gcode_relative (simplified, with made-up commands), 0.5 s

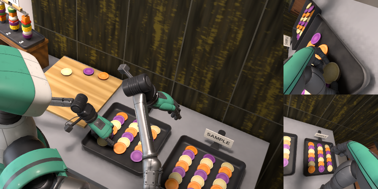R 436 -156 396, 0 0 -100, 100 0 0, 96, tips 15 -12 123, 21 106 124, 4 106 125, -13 107 122, -28 104 102. L 398 106 13, 21 14 -97, -45 89 3, 31, tips 16 -16 110, 16 -78 112, 6 -45 62, -10 -43 56, -22 -41 51. Base. Camera -120 -788 1278, 44 58 -68, 85 -52 10

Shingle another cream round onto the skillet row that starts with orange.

T2 G91 G1 X-1.5 Y-1.7 Z2.0 A0.0 B0.0 C0.0 S35.2
T2 M100 (thumb) -1.6 7.7 6.0
T2 M100 (index) -0.4 -7.3 7.2
